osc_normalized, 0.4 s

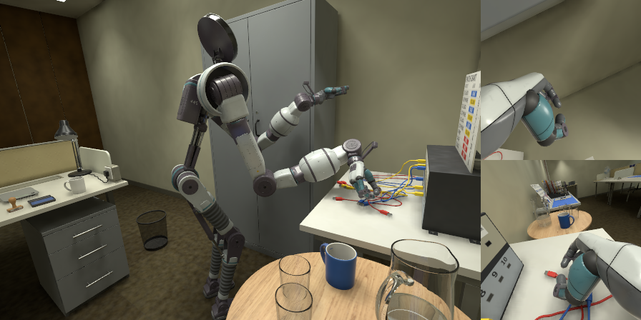R 504 -635 833, 18 -64 -75, -97 -24 -3, 7, tips 24 38 134, 26 78 135, 8 54 92. L 754 -246 1279, 49 -85 18, -87 -50 0, 7, tips 24 -39 133, 26 -78 135, 9 -54 93. Base. Camera -328 -1248 1251, 37 90 -24, 92 -40 -7

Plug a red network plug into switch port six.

[0.125, 0.073, 0.153, 0.000, 0.000, 0.000, 0.87, 0.000, 0.000, 0.000, 0.000, 0.000, 0.000, 0.000, 0.000, 0.000, 0.000, 0.000, 0.000, 0.000, 0.000, 0.000, 0.89, 0.000, 0.000, 0.000, 0.000, 0.000, 0.000, 0.000, 0.000, 0.000, 0.000, 0.000, 0.000]
